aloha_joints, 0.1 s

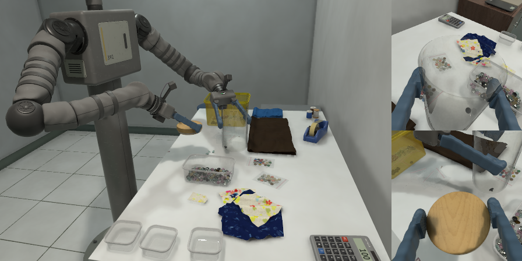R joints 38 54 -67 130 -151 48 5, 444 -49 156, 42 67 -61, 85 -53 0, 97. L joints 33 35 -51 105 -147 41 -7, 604 18 158, 59 -67 -45, -75 -66 0, 101. Camera 941 -994 558, -41 83 -37, 90 43 -5
[0.579, 0.602, -0.896, 1.827, -2.558, 0.714, -0.129, 0.81, 0.669, 0.935, -1.172, 2.267, -2.642, 0.837, 0.079, 0.79]

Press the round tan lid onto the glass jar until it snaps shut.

[0.578, 0.602, -0.895, 1.829, -2.558, 0.711, -0.128, 0.74, 0.801, 0.885, -1.117, 2.273, -2.616, 1.005, 0.116, 0.71]
